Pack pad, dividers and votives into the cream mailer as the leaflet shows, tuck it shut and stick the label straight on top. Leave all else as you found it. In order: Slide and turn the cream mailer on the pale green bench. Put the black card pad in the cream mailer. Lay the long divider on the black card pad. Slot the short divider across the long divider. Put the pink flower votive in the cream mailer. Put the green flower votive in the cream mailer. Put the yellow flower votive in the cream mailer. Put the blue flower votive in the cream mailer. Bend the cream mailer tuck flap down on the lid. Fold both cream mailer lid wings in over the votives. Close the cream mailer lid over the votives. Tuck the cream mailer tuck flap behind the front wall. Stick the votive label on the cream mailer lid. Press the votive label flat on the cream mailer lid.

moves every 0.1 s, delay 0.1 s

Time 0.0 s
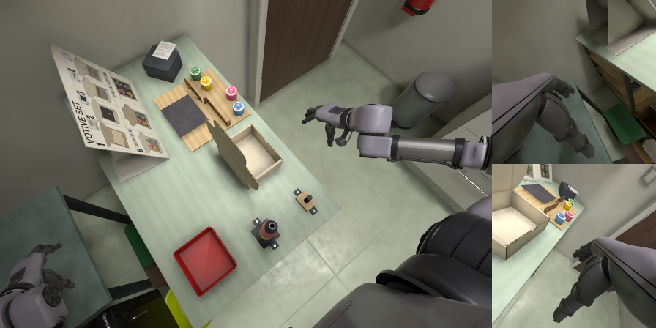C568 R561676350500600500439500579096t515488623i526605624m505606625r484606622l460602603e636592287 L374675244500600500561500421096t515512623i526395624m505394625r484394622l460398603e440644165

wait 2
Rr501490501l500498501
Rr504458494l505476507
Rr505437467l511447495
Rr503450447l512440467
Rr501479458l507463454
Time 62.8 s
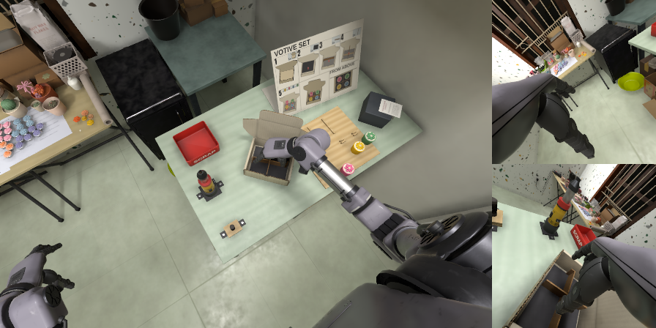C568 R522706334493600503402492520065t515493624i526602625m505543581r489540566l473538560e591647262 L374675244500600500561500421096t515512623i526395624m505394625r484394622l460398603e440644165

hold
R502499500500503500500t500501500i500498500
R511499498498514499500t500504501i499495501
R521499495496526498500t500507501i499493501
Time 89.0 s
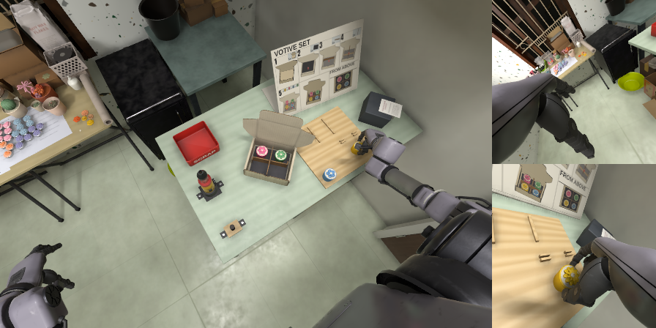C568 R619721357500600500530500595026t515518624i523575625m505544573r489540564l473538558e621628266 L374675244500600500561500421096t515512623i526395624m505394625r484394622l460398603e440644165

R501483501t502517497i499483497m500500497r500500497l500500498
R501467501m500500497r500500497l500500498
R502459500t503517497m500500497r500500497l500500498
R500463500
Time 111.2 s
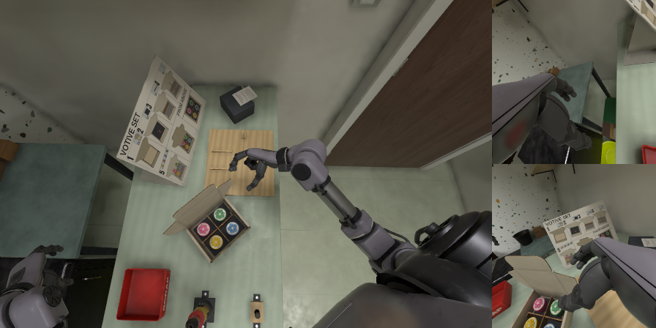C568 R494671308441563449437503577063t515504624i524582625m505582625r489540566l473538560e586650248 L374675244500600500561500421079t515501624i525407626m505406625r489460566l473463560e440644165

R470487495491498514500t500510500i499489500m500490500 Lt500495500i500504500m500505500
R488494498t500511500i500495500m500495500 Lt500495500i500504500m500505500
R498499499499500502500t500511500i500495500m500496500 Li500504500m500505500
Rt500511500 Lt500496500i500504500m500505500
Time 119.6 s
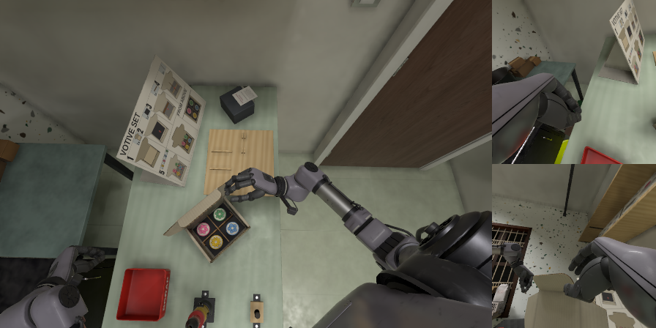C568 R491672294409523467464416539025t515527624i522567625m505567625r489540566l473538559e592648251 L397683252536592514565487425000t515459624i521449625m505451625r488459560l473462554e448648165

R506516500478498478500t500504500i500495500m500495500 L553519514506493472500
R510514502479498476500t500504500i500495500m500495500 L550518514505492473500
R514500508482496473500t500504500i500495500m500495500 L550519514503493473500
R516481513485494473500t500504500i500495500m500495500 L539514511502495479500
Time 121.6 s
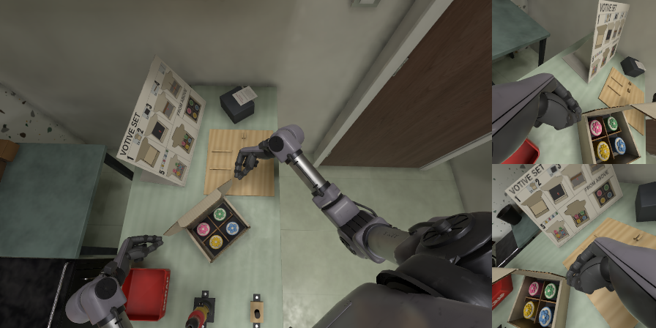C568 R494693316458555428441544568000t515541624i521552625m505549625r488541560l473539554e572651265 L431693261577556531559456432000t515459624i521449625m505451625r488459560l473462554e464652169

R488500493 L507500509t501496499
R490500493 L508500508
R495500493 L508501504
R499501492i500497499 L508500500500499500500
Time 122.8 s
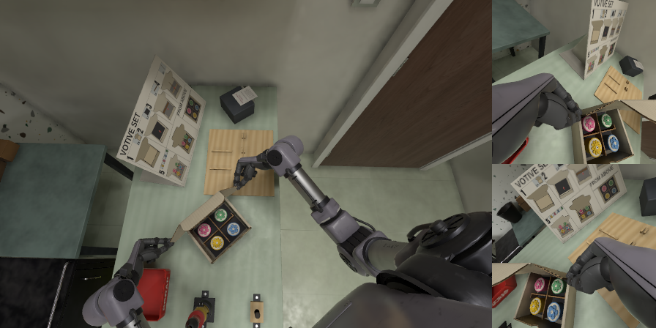C568 R493693306458556429443544569000t514542624i521549625m505549625r489541562l473538556e571652255 L440693261576555534561456434000t514459624i520453624m505452625r489459562l473462556e475652168

R498500484 L517500500500498499500
R497500484500501500500 L516500500
R496500486499501500500 L514500502500499500500
R494501488l500500501 L513500504500499500500
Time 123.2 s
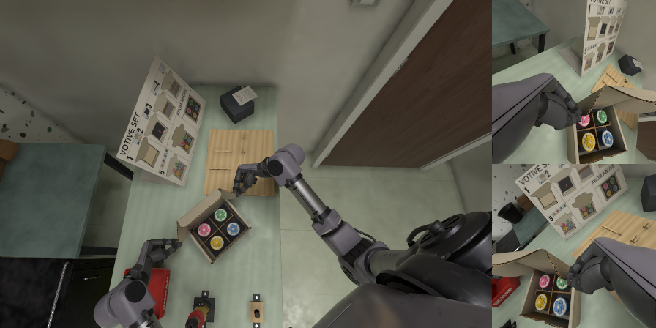C568 R493693301456556430444544570000t514541624i521549625m505548625r489541562l473538556e571652248 L446693260576555535562456436000t514460624i520453624m505452625r489459562l473462556e482652168

R493500488500501500500i500497499m500499499 L513500506501498500500
R492500488500502500500t502508497m500498498 L512500506t502495499i500499500m500499500r500501501l500500501
R496500495t501505498i500500499m500501499 L505500502t502498499i500496501m500496500
R504500508500499500500t501491501i501512502m500514502r500499502l500500501 L493500497500501500500t501510500i501484502m500486501r500500502l500501502
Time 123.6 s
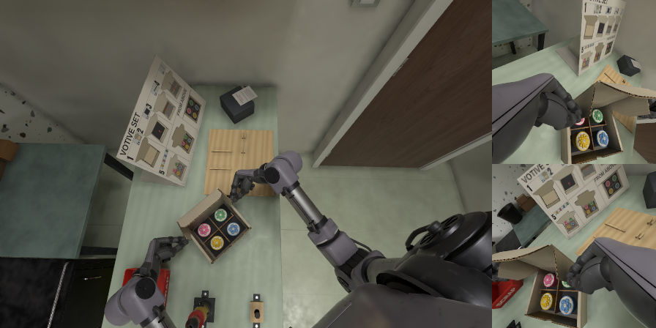C568 R490693296454556431445544571000t514541624i521550625m505549625r489541562l473538557e568653242 L451693262575555537564456437000t513460625i520452625m505451625r489460563l473462557e489651171

R509500517500498501500t501475501i503527501m500528501r500499503l500500502 L484500493500502500500t501523500i502473502m500476501r500500503l500501502
R510500518501498501500t501472501i503532501m500530501r500499503l500500502 L481500492501502500500t501527500i503472500m500475500
R507500515502495504500t500477499i502519498m500520499r500500502 L485499495505505502500i502480498m500480499l500500501
R501499511505491510500t500489499i501508498 L489498500511509504500i501488498
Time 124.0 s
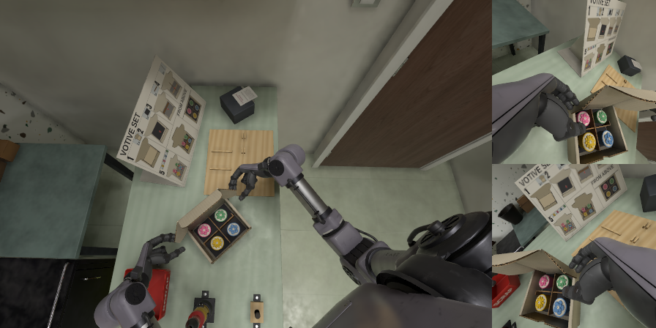C568 R493693302456556430443543570046t515518625i523578627m505578626r489540565l473538559e572652248 L445693259576555536562457434043t515484625i523425626m505426626r489460566l473463559e482652167

R496498509507488514500t500496500i500502499 L492498505515512505500i501495500m500495500
R494497506507487516500 L494498506516513505500i500498500m500498500
R494497505507487516500t500501500 L495498506517513505500
R494497506507487516500 L495497507517513505500
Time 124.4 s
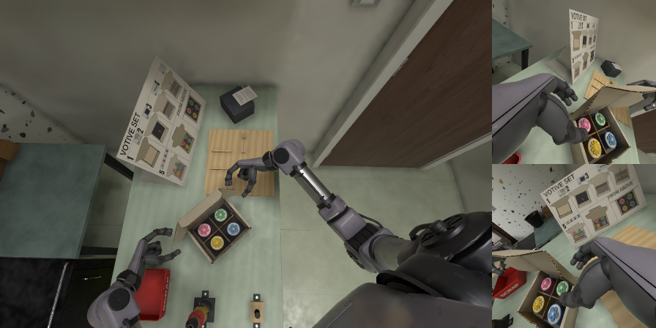C568 R492692305457553427424523561057t515511624i524582625m505582625r489540566l473538559e575651257 L442692261578553534551477417056t515489624i524418625m505418625r489460566l473463559e472651164

R494498506507487516500 L495498507517513505500
R494498506507487516500 L495498507517513505500
R494498506508487516500 L496497507517513505500
R494498505508487516500 L496497507516513505500
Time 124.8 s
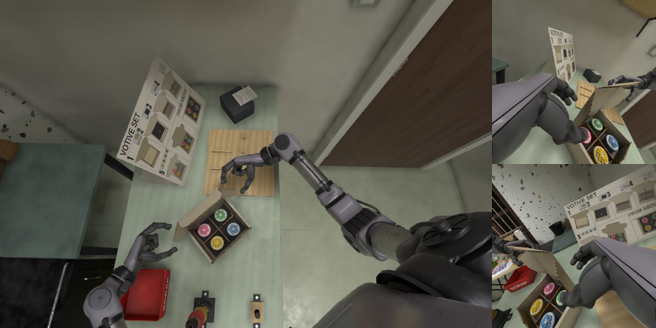C568 R489691307459551424412499547056t515512624i524582625m505582625r489540566l473538559e574650266 L440691264580551531535502407057t515489624i524418625m505418625r489460566l473463559e462651165

R494497505507487516500 L495498507516513505500
R493497505507486516500 L495498507517513505500
R493498505507487515500 L495497507517513505500
R493498505507487515500 L496497507516513505500
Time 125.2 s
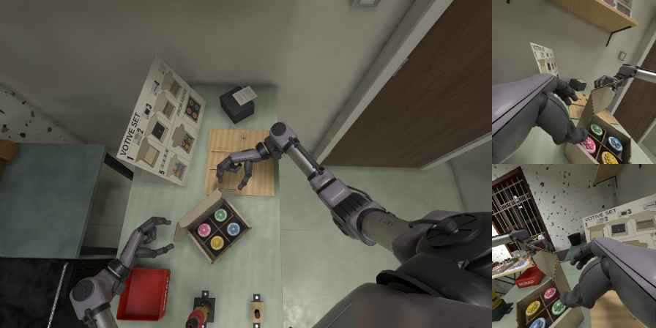C568 R487690309462551422408473527056t515512624i524582625m505582625r489540566l473538559e568648275 L439690267582550528517527405057t515489624i524418625m505418625r489460566l473463559e454650171

R496498504506490512500 L497498506512510504500
R498498503503495506500 L499499503506505502500
L500500500502502501500
R500501499500499500500
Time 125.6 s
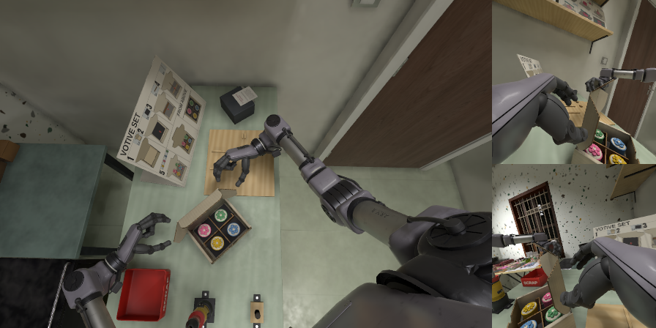C568 R485689311464551422410459515056t515512624i524582625m505582625r489540566l473538559e561646283 L438689269583550526504541409057t515489624i524418625m505418625r489460566l473463559e448649179

hold
hold
hold
R494500495 L507500504
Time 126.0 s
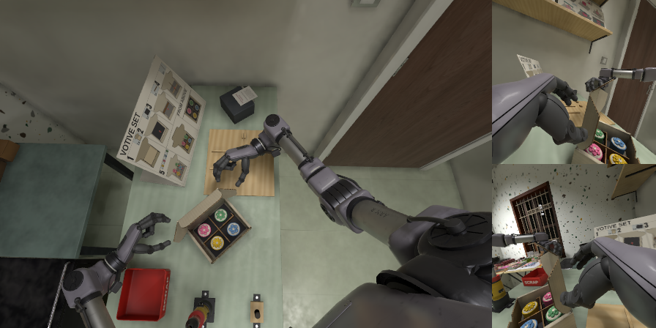C568 R485690310465551421410459514056t515512624i524582625m505582625r489540566l473538559e560645283 L438689269582550526504541409057t515489624i524418625m505418625r489460566l473463559e448649179

R488500490 L513500509
R487500486 L516500510500499500500
R489500486 L515500509
R491500485 L515500507
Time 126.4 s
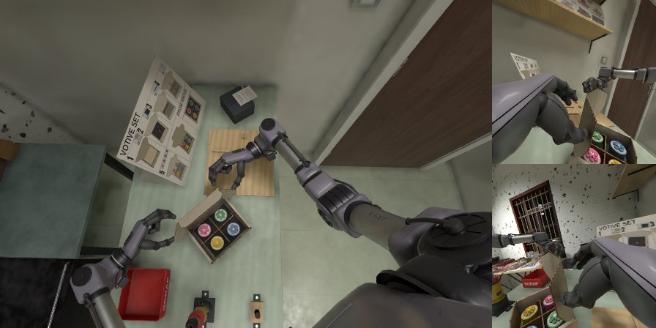C568 R481690306465551421410459514056t515512624i524582625m505582625r489540566l473538559e559646280 L442689272582550527504541409057t515489624i524418625m505418625r489460566l473463559e451650180

R493500486 L515500505
R492500487 L515500506
R492500487 L514501507t501499500
R492501487 L513501506t501498500
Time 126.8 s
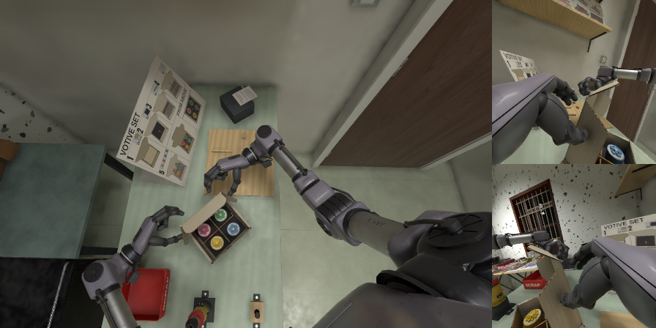C568 R478690301465551421410459514058t514509624i524582625m505582625r489540566l473538559e558648275 L448689274582550526504541409058t514491624i524418625m505418625r489460566l473463559e456651181

R495503487500500500500 L512502503t501496500
R497503490t501503501 L509502501
Rt501504501 Lt501494500
Rt501505501 L501500501
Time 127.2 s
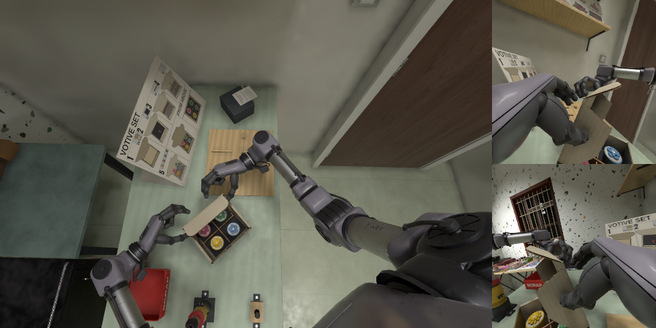C568 R476690297465551421410459514059t514509624i524582625m505582625r489540566l473538559e557649271 L452690275582550526504541409059t515492624i524418625m505418625r489460566l473463559e460652182

Rt501505500 Lt501494500
Lt501493500
Rt501505500
Lt502494501
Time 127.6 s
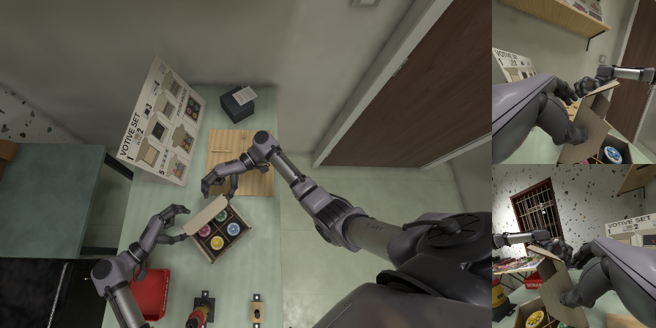C568 R476690297465551421410459513057t515511624i524582625m505582625r489540566l473538559e557649271 L452690275582551526504541409057t514490624i524418625m505418625r489460566l473463559e460652182

Lt502494501
Rt502504500
hold
hold
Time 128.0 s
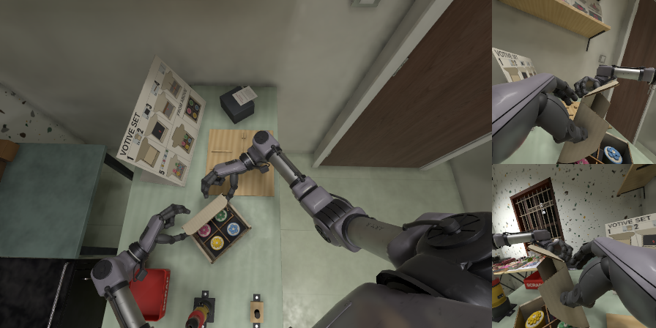C568 R476690297465551421410459514056t515512625i524582625m505582625r489540566l473538559e557649271 L452690275582551526504541409056t515488625i524418625m505418625r489460566l473463559e460652182

Rt502503500
R501501498t501502500 L501501499t501499499
R505504494t501505500i500498500m500498500r500500499 L505504495t501495499i500503500m500503500r500500499
R509508490t501508500i500496500m500496500r500500498l500500498 L508507490t501493499i500504500m500504500r500500498l500500498
R512510488r500500497 L510510487t500493500i500504500m500504500r500500498
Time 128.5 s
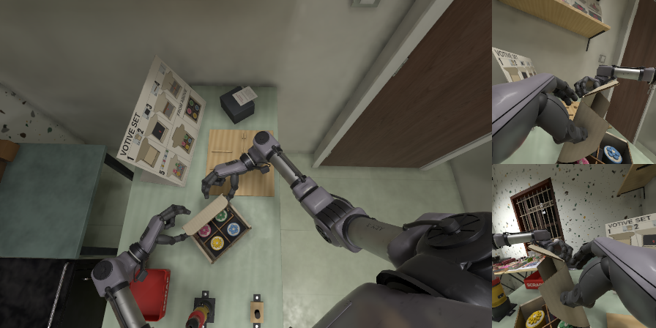C568 R476690297465551421410459514056t515512624i524582625m505582625r489540566l473538559e558650271 L452690275582551526504541409055t515488624i524418625m505418625r489460566l473463559e461652181

R512511489t500507500i500496500m500496500l500500498 L509511486t500493500i500504500m500504500r500500498l500500498
R512511491t500506499i500496500m500496499 L508511487t500494500i500504500m500504500
R512512492t500506499i500496500m500496499 L507512487i500505500
R511513493t500505499i500495499m500496499 L505514488t500496500i500505500m500503500
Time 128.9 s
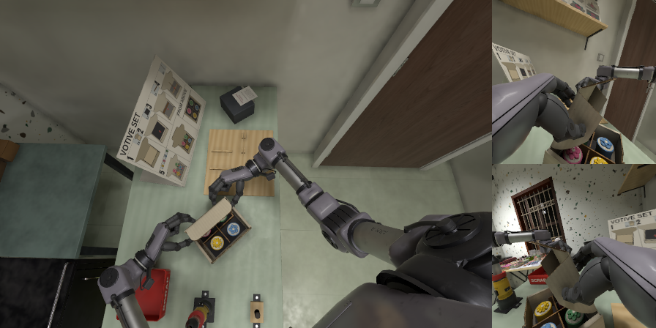C568 R482695292465551421410459514042t515520624i523577625m505577625r489540563l473538557e561651268 L456694270582550527504541409042t515480624i523422625m505424625r489460563l473462557e463652177

R511514495m500497500 L504514488t500496499i500506499m500503499
R511514496t500504500i500496500 L504514489t500496499i500506499m500503499
R510514496m500498500 L504515489t500496500m500503500r500499499l500499499
R508515495t500504500i500496500r500501499l500500499 L504515491t500496500i500504500m500503500
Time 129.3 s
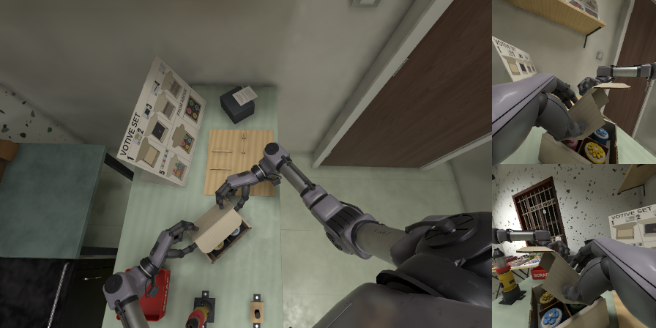C568 R486700290465551421410459514036t516523624i523574625m505573624r489540563l473538557e564651267 L458700265582550527504541409036t515477624i523425625m505427624r489460563l473463557e464652175

R505514495t500505499m500497500 L504514494r500499498l500499498
R503509497t500505499i500497500r500501498l500501498 L503509497t501496499i500503500m500505499r500500498
R501504498r500501497 L502505499r500500497l500500498
R500502499t501503500l500501498 Lt501498499i500501500m500503499
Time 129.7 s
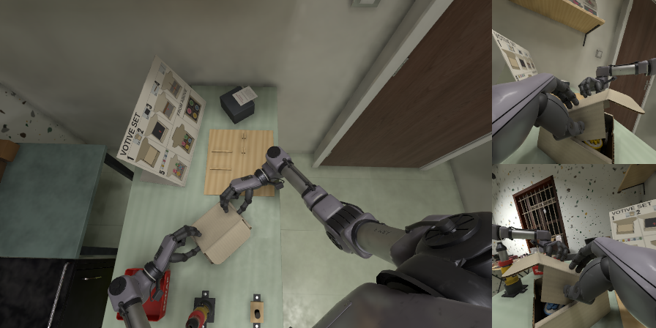C568 R489705288465550421410459514032t515525624i523570625m505573625r489541562l473538556e564651267 L459705262582550527504541409033t514476624i523430625m505426625r488459561l473461555e464652175

Rt501501500i500501500m500498500 Lt501500500i500499500
Rt501500500r500499500 L500500500m500502500r500500501l500500501
Rt501499500i500502500m500499500r500499501l500499501 L500500500t501501500i500498500r500500502
Rr500499502l500499502 Lm500501500r500500503l500500502
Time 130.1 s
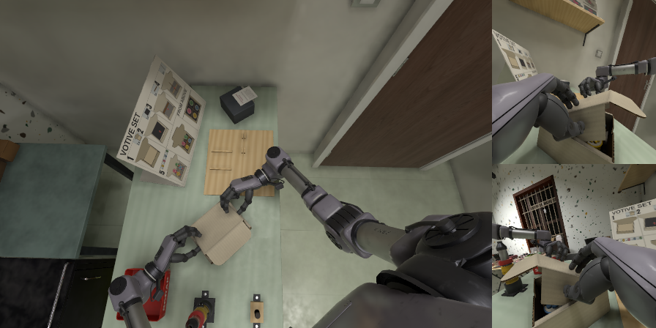C568 R489706288465551421410459514032t515524624i523570625m505573625r488542559l473539554e564651268 L460706262582550527504541409033t515477624i523430625m505427625r488459559l473462554e464652175

R501498500t500499500r500500503l500499503 Lt500501501r500501503
R504489504499500499500i500501500r500500503 Ll500501502
R506478506498499498500l500500502 Lr500500502
R502463502495499494500t500496500i500503500m500502500r500499504l500500503 Lt500501500
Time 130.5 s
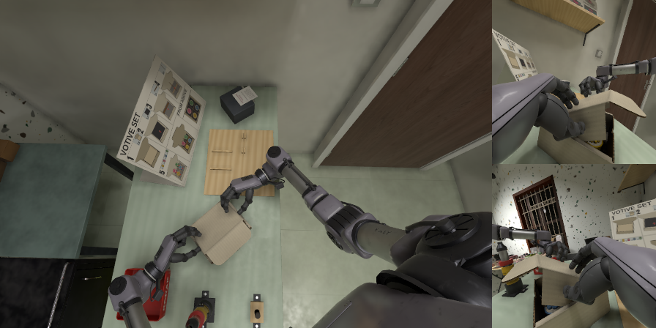C568 R489704289465550421410460514034t515523624i523572625m505572625r489541563l473538557e565651267 L459706262582550527504541409035t515478624i523429625m505426625r489460563l473462556e464652175

R494455492492500491500r500499503 Li500499501r500500501l500500501
R485463476491502488500m500502500
R479476462492504488500
R480491453495505492500 Lr500500501
